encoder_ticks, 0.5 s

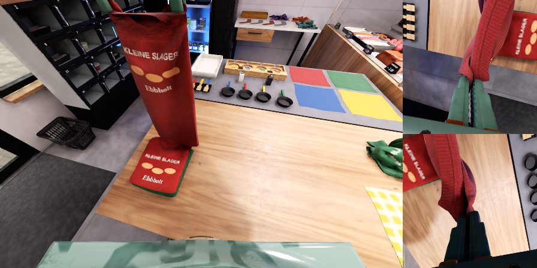R joints 144 -7 -99 55 -106 128 -55, 473 42 1312, 26 -9 -96, 90 -33 27, 3. L joints 136 33 -93 75 156 -126 -20, 531 196 1304, 24 -10 -96, -91 31 -26, 5. Torso joints 322. Base. Head 0 52. Camera 148 0 1351, 62 0 -78, 0 -100 0
3684,1973,924,2679,842,3507,1421,3,3594,2424,988,2900,3818,620,1823,5,322,0,0,2048,2049,2635

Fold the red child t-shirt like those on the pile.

3735,2082,926,2894,772,3538,1617,0,3526,2367,1102,2913,3693,732,1702,7,322,0,0,2048,2051,2635
